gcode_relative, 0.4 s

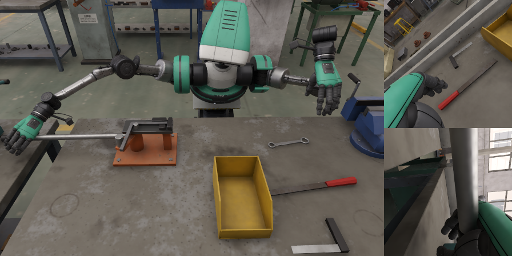R 586 -827 44, 34 -66 -67, 94 21 26, 18, tips 15 32 124, 21 65 125, 4 65 125, -12 65 122, -27 68 109. L 567 264 241, 1 0 -100, -100 0 -1, 96, tips 15 12 123, 21 -106 124, 4 -106 125, -13 -107 122, -28 -104 102. Camera 1269 -168 707, -77 1 -64, 1 100 0

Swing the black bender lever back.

T1 G91 G1 X-10.3 Y-6.2 Z0.5 A0.0 B0.0 C-0.5 S15.3
T1 M100 (thumb) -0.1 -2.5 0.9
T2 G91 G1 X0.8 Y-6.4 Z-0.3 A0.0 B0.0 C-0.5 S96.0
